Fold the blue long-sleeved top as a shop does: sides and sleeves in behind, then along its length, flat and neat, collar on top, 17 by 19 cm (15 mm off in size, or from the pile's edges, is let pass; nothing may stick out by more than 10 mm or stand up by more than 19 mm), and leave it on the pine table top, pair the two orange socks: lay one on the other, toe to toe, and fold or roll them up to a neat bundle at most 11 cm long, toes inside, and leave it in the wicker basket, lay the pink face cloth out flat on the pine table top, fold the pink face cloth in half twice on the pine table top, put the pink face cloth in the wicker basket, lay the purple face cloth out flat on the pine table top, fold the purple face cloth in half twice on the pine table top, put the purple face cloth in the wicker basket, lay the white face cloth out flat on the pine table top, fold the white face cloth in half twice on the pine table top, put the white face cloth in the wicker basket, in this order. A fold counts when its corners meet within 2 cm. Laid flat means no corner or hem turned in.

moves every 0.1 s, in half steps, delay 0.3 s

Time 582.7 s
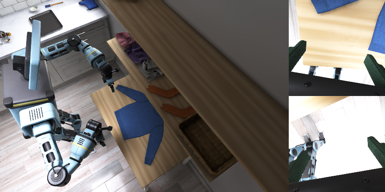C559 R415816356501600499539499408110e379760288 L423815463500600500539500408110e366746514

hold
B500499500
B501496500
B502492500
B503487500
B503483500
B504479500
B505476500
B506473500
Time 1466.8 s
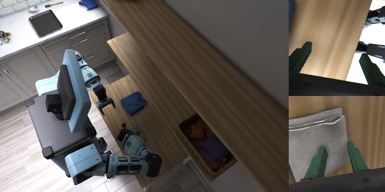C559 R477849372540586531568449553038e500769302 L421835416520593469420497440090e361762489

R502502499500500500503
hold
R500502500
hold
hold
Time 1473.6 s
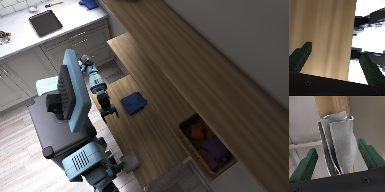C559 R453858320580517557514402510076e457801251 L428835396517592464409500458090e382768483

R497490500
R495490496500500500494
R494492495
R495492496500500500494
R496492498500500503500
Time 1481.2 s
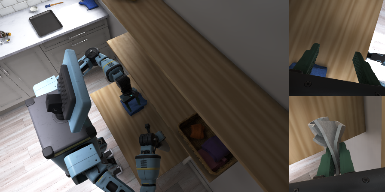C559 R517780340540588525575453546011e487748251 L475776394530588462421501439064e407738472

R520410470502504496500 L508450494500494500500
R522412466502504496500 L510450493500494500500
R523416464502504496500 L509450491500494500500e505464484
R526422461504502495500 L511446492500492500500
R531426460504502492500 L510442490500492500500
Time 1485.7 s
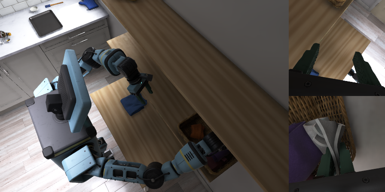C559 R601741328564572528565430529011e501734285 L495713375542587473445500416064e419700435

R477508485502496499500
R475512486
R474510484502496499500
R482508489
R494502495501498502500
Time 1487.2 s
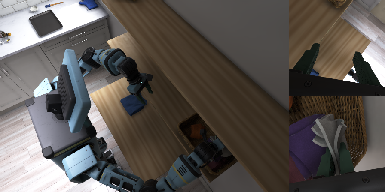C559 R590745321564569534561428532011e496740267 L495713375542587473445500416064e419700435

R487504485502498496500
R487504485502498496500
R493502490500498497500
hold
hold
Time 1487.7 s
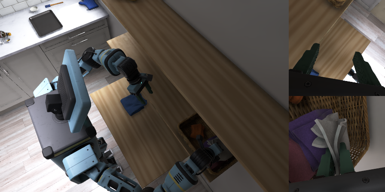C559 R586746316565566537558425532011e492742259 L495713375542587473445500416064e419700435

hold
hold
R492502503
R486502505502498499500
R485504503
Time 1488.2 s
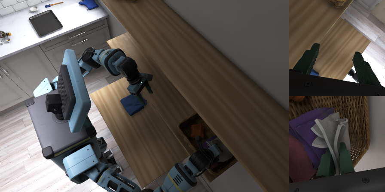C559 R586746316565566537558425532011e491743257 L495713375542587473445500416064e419700435

R487504502500496500500
R488506501
R487508499498498501500
R489510498498498504500
R493512498498496504500
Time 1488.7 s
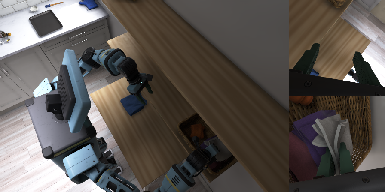C559 R582747316565566538557425533011e490743255 L495713375542587473445500416064e419700435

R497514500498498504500
R497512500496500505500
R498512501
R500510500497500502500
R502508499
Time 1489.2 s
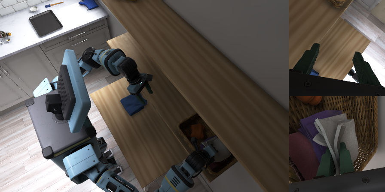C559 R580750316562569538559427535011e489744254 L495713375542587473445500416064e419700435

hold
R500500500500500503500
hold
hold
hold
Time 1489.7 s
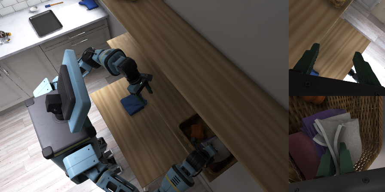C559 R580752316561570537560429537011e489744254 L495713375542587473445500416064e419700435

R500500500498498501508
R500498500497500502510
R500498500498500504506
R498498501498500504504
R499496498496500505500
R499496498495500506505
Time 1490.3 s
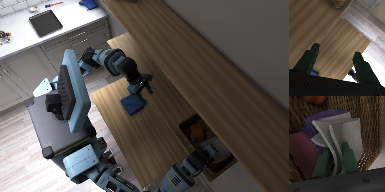C559 R580752316560571537561430537021e490744255 L495713375542587473445500416064e419700435

R497494500496500508500
R497496500496500508500
R497494500496500505500
R498492497498500504500
R495490494
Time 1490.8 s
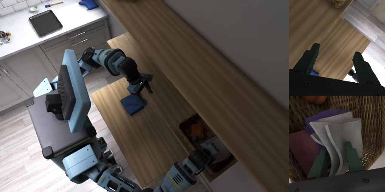C559 R580751316555576534565435539031e492742258 L495713375542587473445500416064e419700435

R492488496498500501503
R491484494
R489482495
R488482494502500499500
R489480491502500496500
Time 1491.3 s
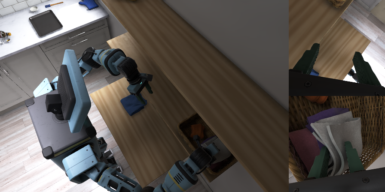C559 R579749315553578533567438541034e492741259 L495713375542587473445500416064e419700435

R490476490502500496500
R491474491502500496503
R492474493504500495500e491490487
R492474493504500495500
R495482494
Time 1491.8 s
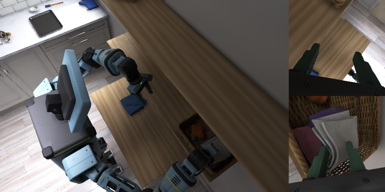C559 R576744313554577533566436540034e491740257 L495713375542587473445500416064e419700435

hold
hold
hold
hold
hold
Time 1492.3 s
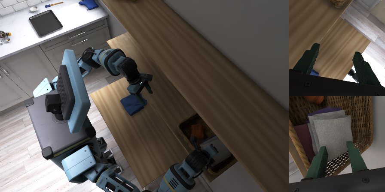C559 R574738311557575535564433539037e490738255 L495713375542587473445500416064e419700435

R499508508496500505491
R497516517492500513482
R498518521490500517500
R499516518491500514492
R497516517491500514500
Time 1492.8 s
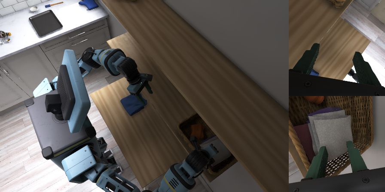C559 R574738312556576534565435539033e490738256 L495713375542587473445501416064e419699435

R496514515490500517489
R496514518490500517500
R497516520491500514500
R498518514
R500520507
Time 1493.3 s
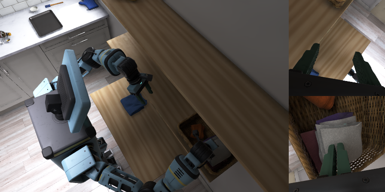C559 R573743317543586527574449545000e495736265 L495713375542587473445501416064e419699435

R501520502
R500520503
R500516503
R501514502
R500512500
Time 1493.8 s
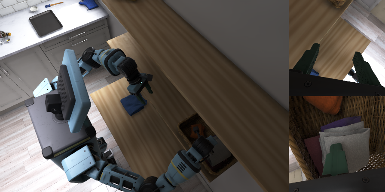C559 R573748320538590523577456547000e497736269 L495713375542587473445500416064e419699435

R500512500
R500512500
R500512500
R500512500
R500510500
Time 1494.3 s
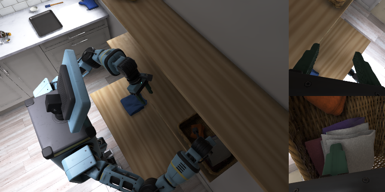C559 R573752321538590523577456547000e496738268 L495713375542587473445500416064e419700435

R500506500
hold
hold
hold
R500494500
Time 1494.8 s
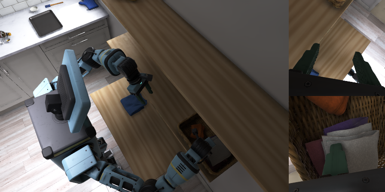C559 R573755320538590523577456547000e496739267 L495713375542587473445500416064e419700435

R500488500
R500484500
R500484500
R500484500
R502482499
R500470497
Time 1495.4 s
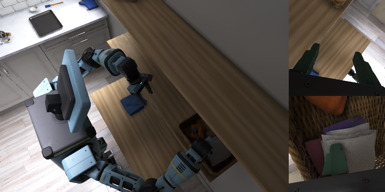C559 R573752320538590523576456547000e496738268 L495713375542587473445500416064e419700435

R499460496
R501454494
R501460494498500501500
R499474496
hold
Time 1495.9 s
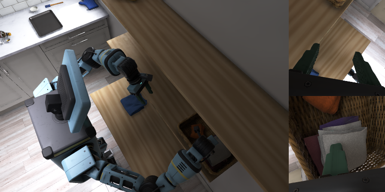C559 R573744320538590523576456547000e497735270 L495713375542587473445500416064e419699435

hold
hold
R487488492505500494511e489500468 L475522510502488503508
R471478484508500487519 L453546520504476509515e478494541
R461476481508500484500 L443556524505472511500
R461476484509500486510 L445552523505472511506
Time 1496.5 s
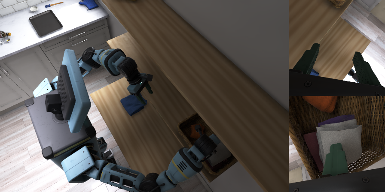C559 R573739319537590523577456547000e498732272 L495713375542587473445500416064e419700435

R463494487507500490500 L448562528503470515500
R466498490506500491510 L452562530503472515505
R466496490507500492500 L452562530503474515500e482504530
R464496492507498492511 L450562529502472516505e483504527
R461498494504498492500 L448562531501472514500e484508529
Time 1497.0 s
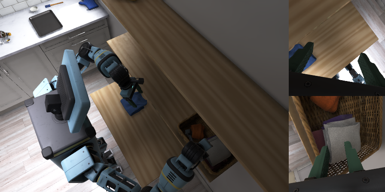C559 R564734315548582529570443543029e491735257 L481728381538592487469500405085e413699446

R462498495505500494510 L450564529502472513505e486510528
R462500495505500494500 L452566533503472515500e489512525
R459498495504500495509 L452564533501474514500e487514527
R456502495 L452564533498474514500e484518532
R455504496500500503510 L452562533498474511504
